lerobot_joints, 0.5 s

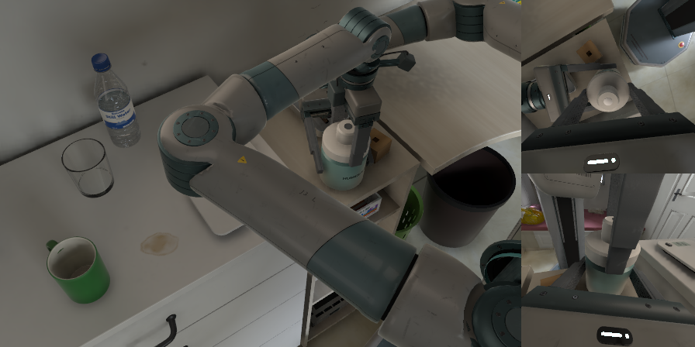R joints 73 32 -92 82 -33 86 -102, 470 -49 800, -75 57 -34, 61 79 0, 93. L joints 94 10 -89 110 94 -90 158, 477 -55 858, 0 0 -100, -85 53 0, 92. Torso joints 572. Base. Camera 119 554 1661, 43 -43 -79, -73 -68 -2
{"right_j1.pos": 72.7, "right_j2.pos": 31.5, "right_j3.pos": -91.9, "right_j4.pos": 82.4, "right_j5.pos": -33.0, "right_j6.pos": 85.6, "right_j7.pos": -102.0, "right_grip.pos": 73, "left_j1.pos": 93.5, "left_j2.pos": 10.3, "left_j3.pos": -88.8, "left_j4.pos": 109.8, "left_j5.pos": 93.6, "left_j6.pos": -90.5, "left_j7.pos": 157.8, "left_grip.pos": 72, "t1.pos": 571.7, "forward.pos": 0.0, "left.pos": 0.0, "turn_left.pos": 0.0}

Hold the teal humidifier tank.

{"right_j1.pos": 72.7, "right_j2.pos": 31.5, "right_j3.pos": -92.0, "right_j4.pos": 82.5, "right_j5.pos": -33.3, "right_j6.pos": 85.4, "right_j7.pos": -102.1, "right_grip.pos": 65, "left_j1.pos": 92.2, "left_j2.pos": 10.1, "left_j3.pos": -87.7, "left_j4.pos": 109.7, "left_j5.pos": 92.8, "left_j6.pos": -91.8, "left_j7.pos": 92.9, "left_grip.pos": 64, "t1.pos": 572.7, "forward.pos": -0.1, "left.pos": 0.0, "turn_left.pos": 0.0}
